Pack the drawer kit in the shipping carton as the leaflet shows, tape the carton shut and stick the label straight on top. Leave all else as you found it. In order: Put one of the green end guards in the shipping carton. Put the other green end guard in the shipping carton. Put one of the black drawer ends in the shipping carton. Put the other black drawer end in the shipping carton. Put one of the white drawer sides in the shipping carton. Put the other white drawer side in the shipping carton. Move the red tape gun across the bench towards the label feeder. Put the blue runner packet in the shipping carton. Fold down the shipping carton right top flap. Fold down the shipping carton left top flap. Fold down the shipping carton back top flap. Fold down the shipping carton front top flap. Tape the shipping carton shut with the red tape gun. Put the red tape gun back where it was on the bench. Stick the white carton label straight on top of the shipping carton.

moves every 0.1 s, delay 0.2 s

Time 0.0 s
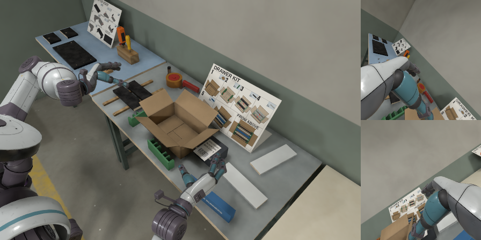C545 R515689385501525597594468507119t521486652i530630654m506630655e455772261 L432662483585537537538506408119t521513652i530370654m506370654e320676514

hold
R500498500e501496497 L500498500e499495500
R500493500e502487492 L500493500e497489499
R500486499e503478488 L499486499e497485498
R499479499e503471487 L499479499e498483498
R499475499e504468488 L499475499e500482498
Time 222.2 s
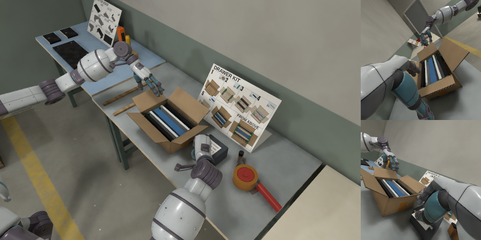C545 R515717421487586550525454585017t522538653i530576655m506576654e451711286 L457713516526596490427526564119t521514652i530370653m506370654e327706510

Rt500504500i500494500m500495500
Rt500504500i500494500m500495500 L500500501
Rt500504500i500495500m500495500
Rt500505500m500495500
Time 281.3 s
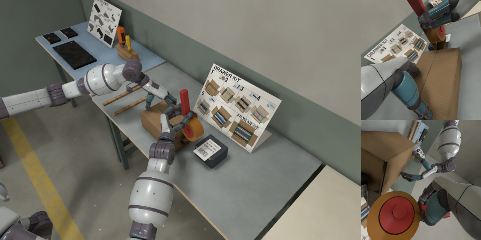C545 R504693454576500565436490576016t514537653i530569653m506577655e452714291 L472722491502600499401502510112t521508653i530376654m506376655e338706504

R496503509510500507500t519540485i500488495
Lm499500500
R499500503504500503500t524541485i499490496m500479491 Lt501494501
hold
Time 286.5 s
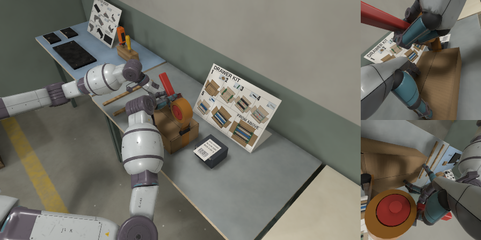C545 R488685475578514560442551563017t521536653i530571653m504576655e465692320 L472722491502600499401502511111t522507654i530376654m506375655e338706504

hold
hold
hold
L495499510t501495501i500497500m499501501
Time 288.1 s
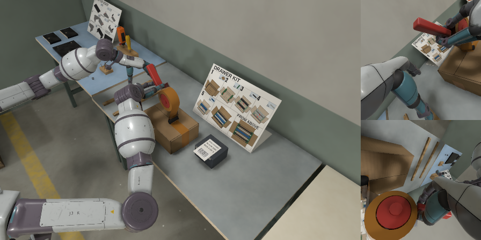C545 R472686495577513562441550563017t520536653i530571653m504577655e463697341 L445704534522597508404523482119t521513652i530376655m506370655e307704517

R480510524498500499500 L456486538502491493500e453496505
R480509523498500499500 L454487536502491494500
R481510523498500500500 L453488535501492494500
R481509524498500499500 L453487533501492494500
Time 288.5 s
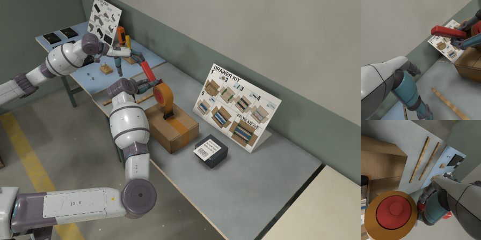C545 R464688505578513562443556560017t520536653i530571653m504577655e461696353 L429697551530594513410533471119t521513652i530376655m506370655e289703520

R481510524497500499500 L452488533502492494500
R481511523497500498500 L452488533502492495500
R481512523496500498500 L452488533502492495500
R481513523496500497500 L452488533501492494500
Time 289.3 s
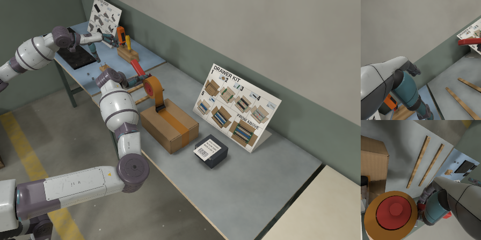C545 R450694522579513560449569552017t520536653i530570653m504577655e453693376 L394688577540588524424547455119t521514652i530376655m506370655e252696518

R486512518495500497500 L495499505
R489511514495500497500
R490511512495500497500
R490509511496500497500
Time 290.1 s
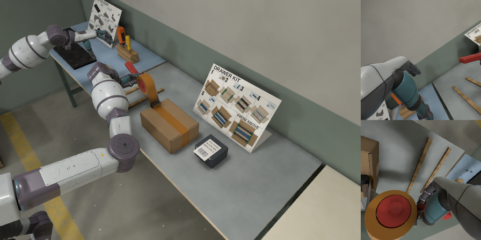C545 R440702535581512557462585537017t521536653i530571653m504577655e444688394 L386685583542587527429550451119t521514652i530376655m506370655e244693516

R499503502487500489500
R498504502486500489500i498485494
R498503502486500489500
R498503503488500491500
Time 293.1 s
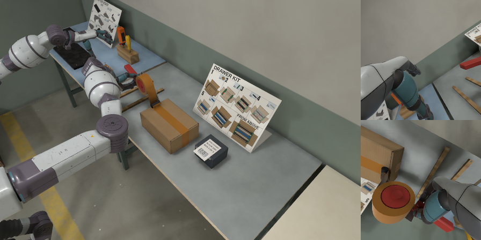C545 R438704537584508554488599503014t529540653i529576655m506572653e434676409 L385686583542587527428550451119t521514652i530376655m506370655e244693516

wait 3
Rt490536484
hold
Rt489536484
hold
Rt488536484
hold
hold
Rt487536484
hold
hold
Rt486536484
R500499500499500499500
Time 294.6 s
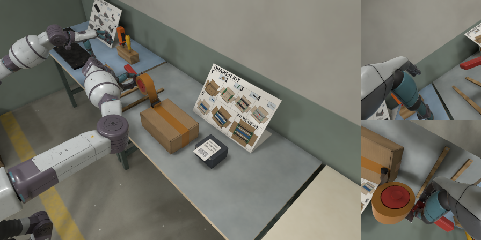C545 R438704537584508554488599504014t528540653i529576655m506573653e434676408 L385686583542587527428550451119t521514652i530376655m506370655e244693516

hold
Rt486536483
hold
hold
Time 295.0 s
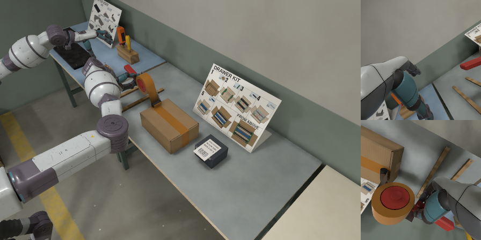C545 R438704537584508554488599504015t526539653i529576655m506573653e434676409 L385686583542587527428550451119t521514652i530376655m506370655e244693516

hold
Rt488536484
hold
hold
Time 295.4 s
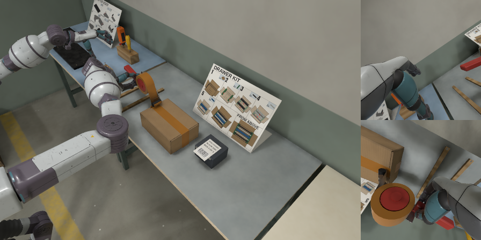C545 R438704537584508554488599504015t523539653i529576655m506574654e434676409 L385686583542587527428550451119t521514652i530376655m506370655e244693516

hold
hold
hold
hold
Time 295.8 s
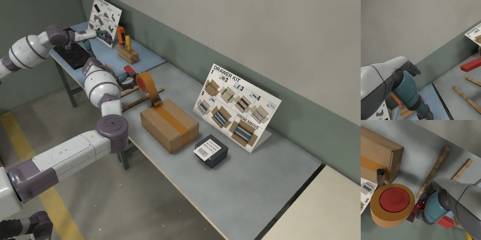C545 R438704537584508554488599504015t521539653i529575655m506574654e434676409 L385686583542587527428550451119t521514652i530376655m506370655e244693516

hold
hold
hold
hold
hold
hold
Rt492535484
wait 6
Rt493535485
hold
hold
hold
hold
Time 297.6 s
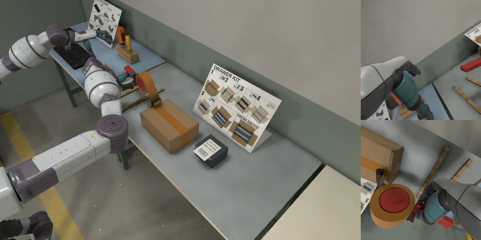C545 R438704537584508554488599504015t520539653i530575655m506574654e434676409 L385686583542587527428550451119t521514652i530376655m506370655e244693516

hold
hold
hold
hold
Rt494535485
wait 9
Rt495535485m500482491
hold
hold
hold
hold
hold
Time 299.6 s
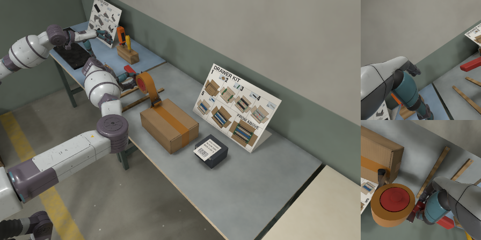C545 R438704537584508554488599504015t520539653i529576655m504574654e434676409 L385686583542587527428550451119t521514652i530376655m506370655e244693516

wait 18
Rt496535485i500478491m503483492
hold
hold
hold
hold
hold
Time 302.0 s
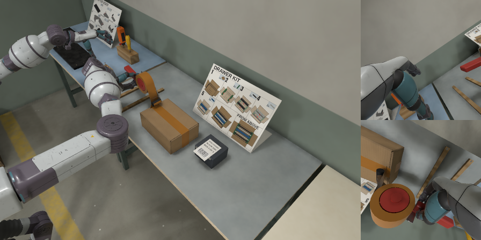C545 R438704537584508554488599504015t520539653i530575655m506574654e434676409 L385686583542587527428550451119t521514652i530376655m506370655e244693516

R497500503497501498500 Lt500494502i500497499m500501500
R494501507495501497500 Lt500491502i500501500m500504500
R492502510493501496500 L499500500t500488501i500504499m500508500
R493502509493501496500 Lt500489500i500506499m500510500
R492503509494501496500 Lt500491499i500505498m500511500
R492505509495501496500 Lt500491500i500506499m500511500
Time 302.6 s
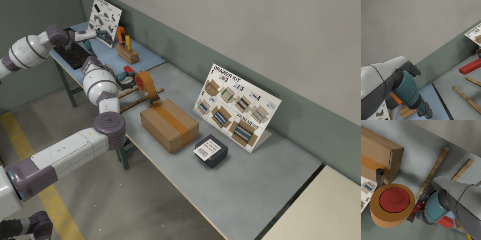C545 R437705539585508552491600499015t520539653i530575655m506574654e430675412 L385686583542587527428550451107t521504654i530379656m506374655e244693516

R491508509495501497500 Lt500490500i500508500m500511500
R491510509496500497500t497535485 Lt500489500i500509500m500510500
R491512509497500498500 Lt500489500i500510500m500510500
R492512509498500498500 Lt500491500i500510500m500511500
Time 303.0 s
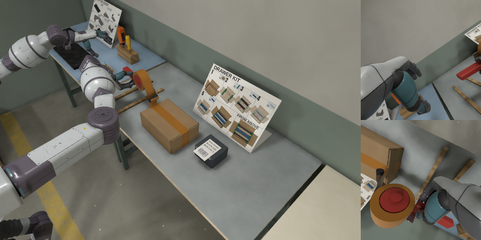C545 R434707543586508551495600492015t520539653i530575655m506574654e424674418 L385686583542587527428550451084t521492653i530388655m506388655e244693516

R493512507498500498500 Lt500491500i500511500m500511500
R494512505 Lt500492500i500511500m500511500
R496512504e493503504 Lt500492500i500511500m500511500
R497511504e494502503 Lt500493500i500505500m500505500
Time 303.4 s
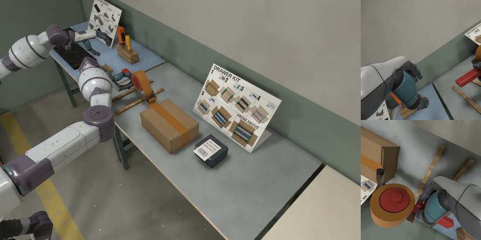C545 R431712547586508550497599489015t520539653i530575655m506574654e418676422 L385686583542587527428550451058t521480653i530401655m506402655e244693516

R497507502 Lt500498500i500505500m500505500
Lt500502500i500501500m500501500
Lt501496499i500505499m500503499
Lt500499500i500501500m500501500
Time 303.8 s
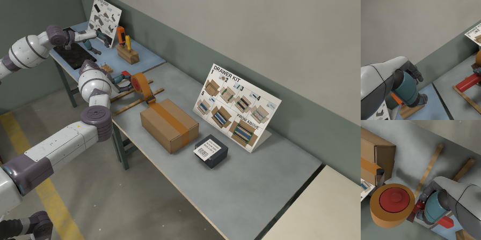C545 R430717548586507551498599489015t520539653i530575655m506574654e415678424 L385686583542587527428550451041t521472653i530410655m506411655e244693516

Lt500497500i500502500m500501500
Lt500492498i500505499m500503499
Rt498535485 Lt500499500i501500500m499500500
R499498499 Lt500502500i500498500
Lt500504501i500497501
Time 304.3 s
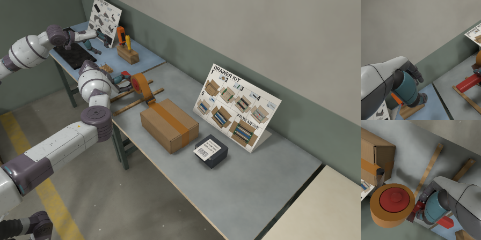C545 R429717548586508551498599489015t520539653i530575655m506574654e416678424 L385686583542587527428550451033t521468653i530415654m506414654e244693516

hold
R500499499
hold
hold
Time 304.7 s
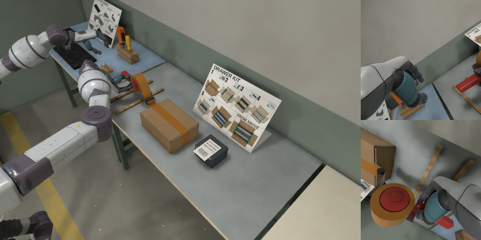C545 R429717548586508551498599489015t521539653i530576655m506574654e416678423 L385686583542587527428550451036t521470653i530414655m505414654e244693516

R500499499501500501500
R500499498503500502500
R501500497504499503500
R500500497504499503500
R501499497505499504500
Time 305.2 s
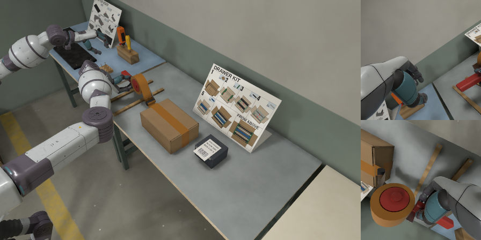C545 R429717548586508551495600492015t521539653i530576655m506574654e417678423 L385686583542587527428550451036t521470653i530414655m505414654e244693516

R500499497504499503500
R504499493503499502500
R507499491
R509498489500500500500
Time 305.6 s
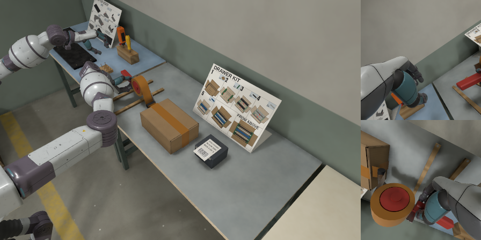C545 R429717546585509553490600499015t521539653i530576655m506574654e421680419 L385686583542587527428550451036t521470653i530414655m505414654e244693516

R508499490
R505499493
hold
hold
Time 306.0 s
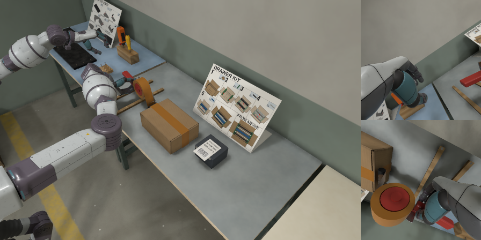C545 R432717542584509553489599500015t522539653i530576655m506574654e426681415 L385686583542587527428550451036t521470653i530414655m505414654e244693516

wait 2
R502497498
R503495496t497535485i499476491m501485493
R504494495
R504494495
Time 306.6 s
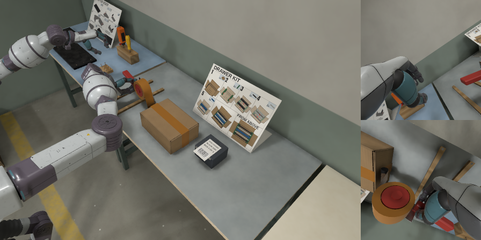C545 R433717542584509553489599500015t523539653i530576655m506573654e427681414 L385686583542587527429550451036t521470653i530414655m505414654e244693516

hold
hold
hold
R501496498
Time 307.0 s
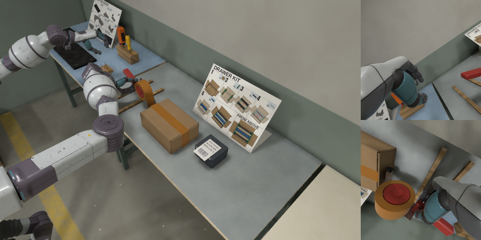C545 R434715541584509553489599500015t525539653i530577655m507572653e429680413 L385686583542587527428550451036t521470653i530414655m505414654e244693516

R502493497t493535485i500474490
R503491496
R503492496
R502494497
hold
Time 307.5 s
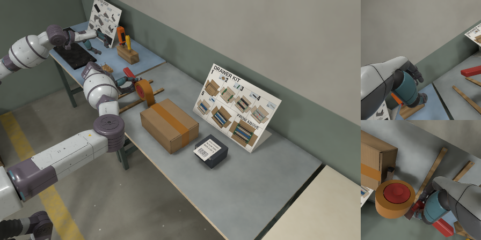C545 R435713540584509553489599501015t526539653i531577655m507571653e430680412 L385686583542587527429550451036t521470653i530414655m505414654e244693516

Rt490535485i499475490m500489494
hold
R501499499
R502501498
R504505496t489535485i499474490m500489495
R504507495
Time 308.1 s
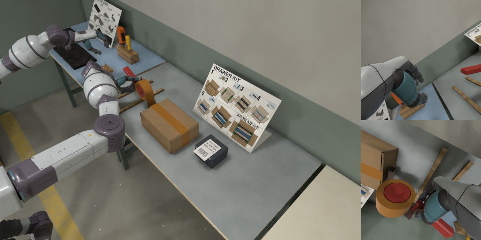C545 R435712539584509553488599501015t526539653i531578655m506571653e430679412 L385686583542587527428550451036t521470653i530414655m505414654e244693516

hold
Rt488535485i499475490
R501499498
hold
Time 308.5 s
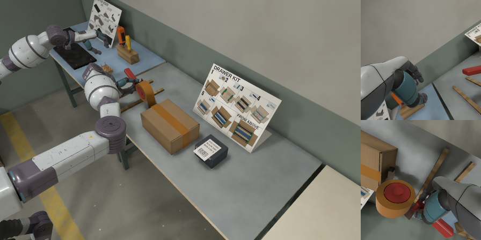C545 R436714538584509553489599501015t526539653i530578655m505571653e431680411 L385686583542587527428550451036t521470653i530414655m505414654e244693516

R502498498499500499500t487535484i499474489
R506492493502500502500
R510485488507500506500
R515479483510500509500e527499472
R517477481512500511500e529501467
R518475480513500511500t486535484i500474490e528503465
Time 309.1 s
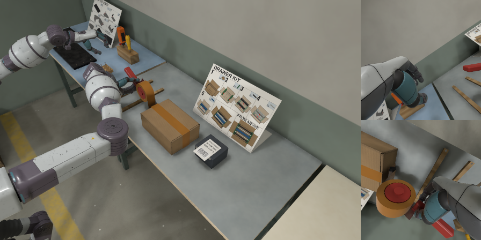C545 R437711537584510553484598506015t525539653i530578655m505571653e435681407 L385686583542587527429550451036t521470653i530414655m505414654e244693516

R517476480513500511500e525506466
R515478482511500510500e521506469
R513482486509500508500e516505475
R508489492e509502486
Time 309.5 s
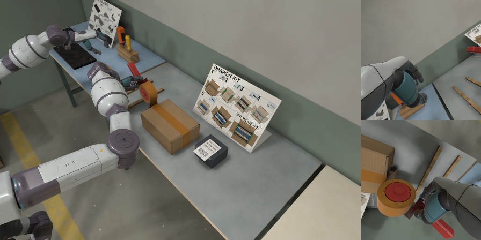C545 R443702529582514556467591525015t525540653i530578655m505571653e445683394 L385686583542587527429550451036t521470653i530414655m505414654e244692516

R503495496e504499494
R500498499498500498500e501497499
Re500496501
hold
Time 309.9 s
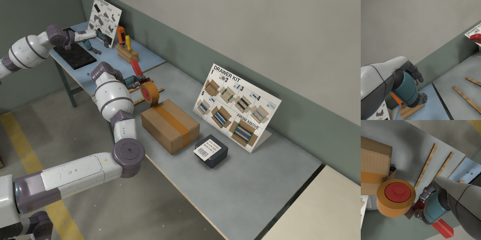C545 R446698526580515558459585534015t525540653i531578655m505571653e450685387 L385686583542587527428550451036t521470653i530414655m505414654e244693516

R499497500500500499500
R497494504503500502500
R494492507505500504500
R492490509507500505500i498473489
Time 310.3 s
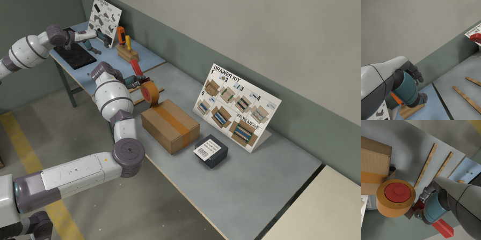C545 R446698526580515557459584535015t525540653i531578655m505571653e450685387 L385686583542587527428550451036t521470653i530414655m505414654e244693516

R492488509507500506500
R492484507507500506500t490533485i498475490m502485493
R495473504506499505500
R499459500504499503500
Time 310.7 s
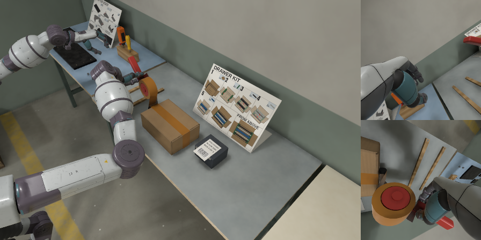C545 R444694529579516559453577544015t519540652i531576655m505575655e449688387 L385686583542587527428550451036t521470653i530414655m505414654e244693516

R503452498503500501500
R502457497t495533486m501482492
R501472498500500500500
R500487499
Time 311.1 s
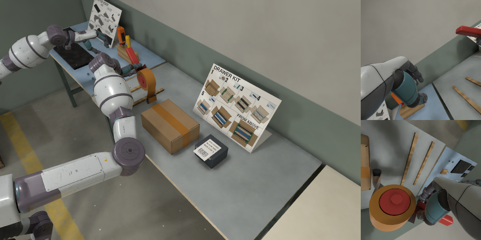C545 R443680530578516560448570549015t517539652i531575654m506576655e449683388 L385686583542587527428550451036t521470653i530414655m505414654e244693516

Rt498534486i498479491
hold
hold
R508501490
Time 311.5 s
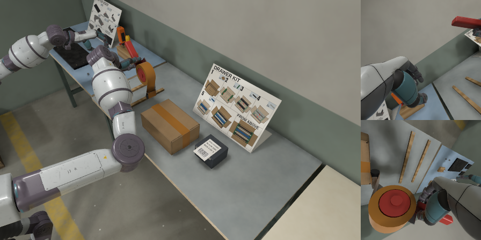C545 R443673530578516560448570549015t516539652i531574654m506576655e450680388 L385686583542587527428550451036t521470653i530414655m505414654e244693516

R517504479499499498500t499534487i500477491e514502476
R528509468498498497500e520504464
R532511462498498496500e521505458
R532516461497499496500t500535486i498479491e519509457
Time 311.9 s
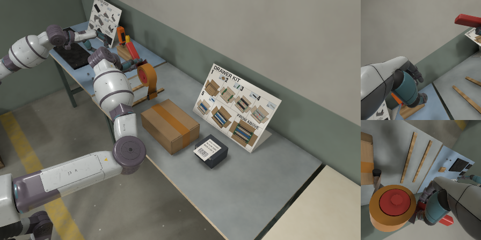C545 R446675526578516561448570549015t516539652i530574654m506576655e452681384 L385686583542587527429550451036t521470653i530414655m505414654e244693516

R528519465e515510460
R520521476498500498500e510511470
R512520486t501535486e505510480
R505519494499500500500e501511490
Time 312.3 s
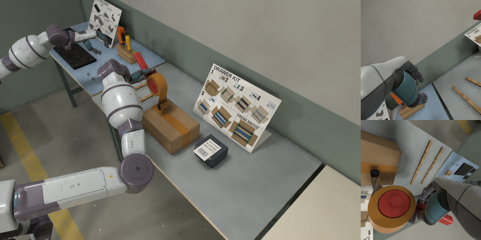C545 R458681511577514562450573546015t517539653i532574654m506575655e459684367 L386686583542587527428550451036t521470653i530414655m505414654e244693516

R501514498501500502500e500511493
R498509501504500504500e499513494
R497505502507500506500t502536486e499514492
R497502503509500507500e498515493
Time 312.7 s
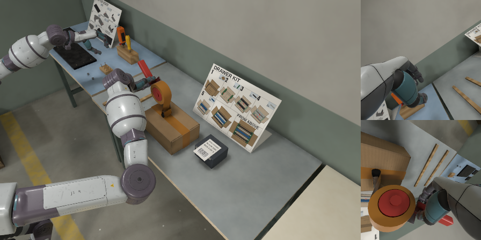C545 R462688507577514562449573546015t517538653i531573654m506575655e460689361 L385686583542587527429550451036t521470653i530414655m505414654e244693516

R498502503509500508500t506535486
R498502503509500507500
R498501502508500506500t509535487i498482493m501480491
Rt511536487i498484493
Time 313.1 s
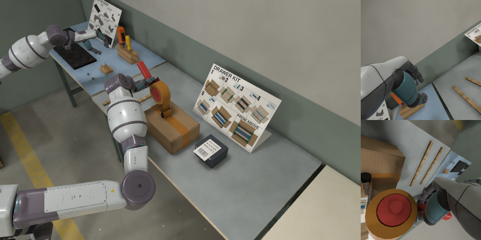C545 R461690509576514564443562554015t513539652i531571654m506577655e460695359 L385686583542587527428550451036t521470653i530414655m505414654e244693516

R500500500502500502500
Rt513536486
hold
Rt515537486m499479490
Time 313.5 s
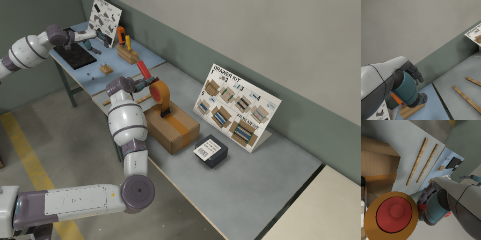C545 R460690509575514565440556558015t512538652i531570653m507577655e459698358 L385686583542587527428550451036t521470653i530414655m505414654e244693516

R497502504499500499500
R491504512497500498500t516537486
R485507519496500497500
R482508522495500496500t518538485
R482508522495500496500
